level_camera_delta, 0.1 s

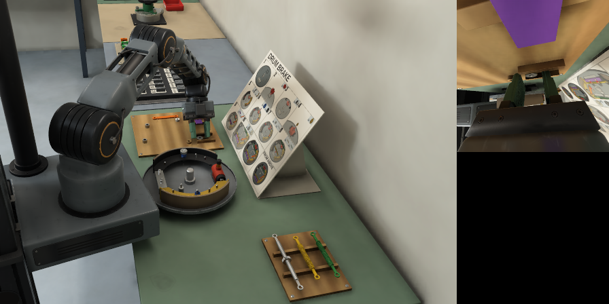R -39 785 1254, 15 82 -56, 97 0 26, 34. Base. Camera 807, 4 56 83, 100 -7 0

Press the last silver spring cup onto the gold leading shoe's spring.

R500500500500500500475 B500500500
